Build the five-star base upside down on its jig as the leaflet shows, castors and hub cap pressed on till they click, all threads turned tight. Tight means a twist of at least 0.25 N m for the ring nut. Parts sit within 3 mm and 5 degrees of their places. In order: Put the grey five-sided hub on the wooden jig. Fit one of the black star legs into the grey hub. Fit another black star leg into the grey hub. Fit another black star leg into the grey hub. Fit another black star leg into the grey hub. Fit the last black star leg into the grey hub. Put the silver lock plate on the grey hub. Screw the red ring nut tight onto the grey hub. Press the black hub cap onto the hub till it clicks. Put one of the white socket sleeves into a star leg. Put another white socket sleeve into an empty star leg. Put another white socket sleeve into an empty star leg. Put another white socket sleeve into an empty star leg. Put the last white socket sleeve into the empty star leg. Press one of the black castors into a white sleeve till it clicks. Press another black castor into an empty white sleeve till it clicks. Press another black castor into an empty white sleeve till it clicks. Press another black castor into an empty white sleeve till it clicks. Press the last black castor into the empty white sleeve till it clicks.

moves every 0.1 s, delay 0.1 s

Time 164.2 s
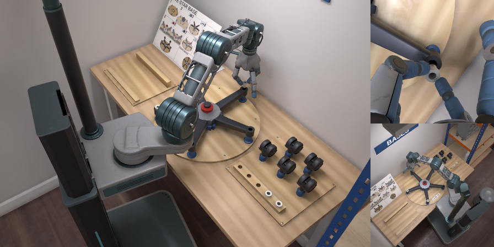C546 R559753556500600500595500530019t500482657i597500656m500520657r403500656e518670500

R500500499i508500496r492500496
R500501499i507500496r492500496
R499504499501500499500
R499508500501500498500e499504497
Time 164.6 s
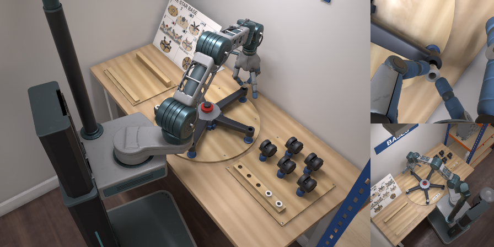C546 R559753556501600500595499530020t500482658i605500652m500520657r395500652e518670499

R499510500i502500499r498500499e500505499
R499511500
R500512500
R500512500r498500498
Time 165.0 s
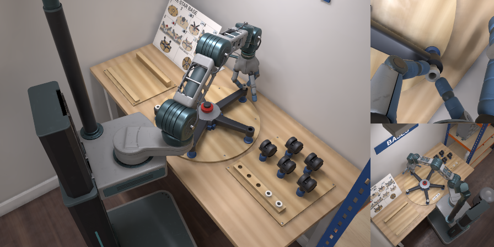C546 R559758556502600501595498530020t500482658i608500650m500520657r392500651e518671499

R500508500
hold
Ri501500500r501500500
hold
Rt500502499m500496498r501500501
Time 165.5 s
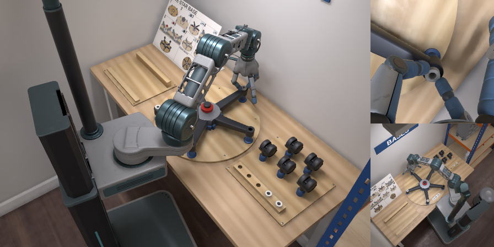C546 R559760556502600501595498530020t500482658i608500650m500520657r390500649e518672500

Rt500501500i499500500m500499500r499500500
Rt500499500m500501500
Rt500497500m500503500
Rt500494500m500505500
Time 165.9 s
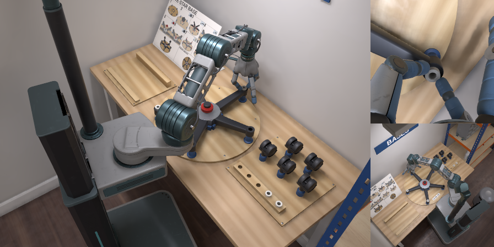C546 R559760556502600501595498530021t500481658i608500650m500521658r390500649e518672500

Rt500489500i508500495m500508500r493500495
Rt500492500i511500492m500505500r490500492
Rt500496500i512500491r489500491
R500498500i509500493r492500493
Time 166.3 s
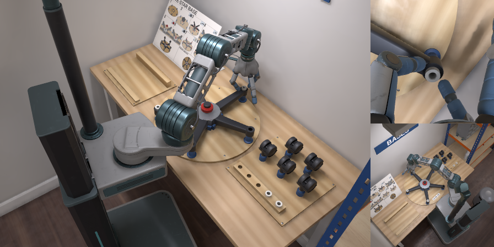C546 R559760556502600501595498530038t500471658i614500646m500528658r385500646e518672500

R500491500500500501500t500501500i506500495r495500496
R501481498499500502500r497500498
R501469490
R502463478i501500499
